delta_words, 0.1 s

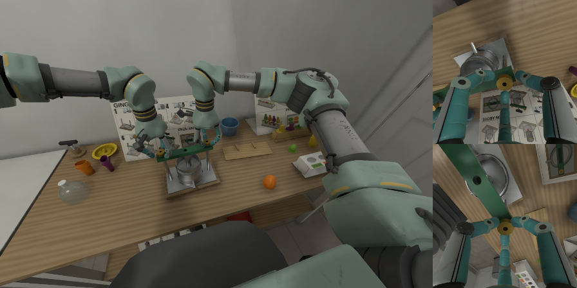R -37 383 418, 0 100 0, 66 0 75, 24, tips 0 -20 146, 18 10 146, -18 10 146. L -204 381 363, -1 100 0, -88 0 -48, 43, tips 0 29 147, 26 -15 147, -25 -15 147. Base. Head -16 43. Camera 594, 0 69 73, 100 0 0

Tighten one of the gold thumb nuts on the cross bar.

R right 0 close 16t500511495i484492493m516491491 L close 18t500493500i490505500m509505500 B500500500 E500500
